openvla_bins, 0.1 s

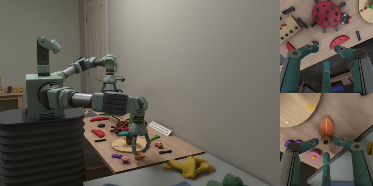R -9 294 1260, -1 99 16, 59 14 -80, 41, tips 0 -29 147, 24 14 147, -24 14 147. L -204 21 1693, -1 99 17, 44 15 -88, 43, tips 0 29 146, 25 -15 146, -25 -14 146. Base. Camera 549, 1 -99 -17

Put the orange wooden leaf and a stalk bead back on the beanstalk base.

128 131 129 128 130 129 74 128 128 128 128 128 128 128 128 128 128 128 128 128 128 128 76 128 128 128 128 128 128 128 128 128 128 128 128
